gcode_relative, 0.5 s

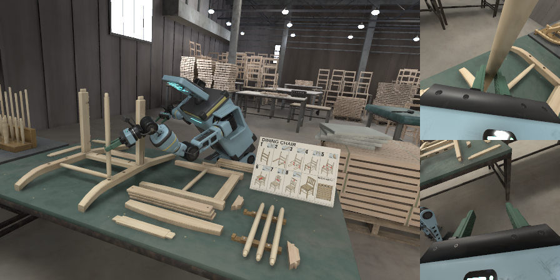R 221 -752 679, 75 44 -49, 51 -86 0, 68. L 842 379 813, 87 -8 -49, -10 -100 0, 20. Base. Camera 1007 1545 1182, -49 -83 -26, -87 49 8

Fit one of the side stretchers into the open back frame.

T2 G91 G1 X-0.4 Y4.8 Z-4.4 A-0.5 B-0.5 C0.1 S0.0
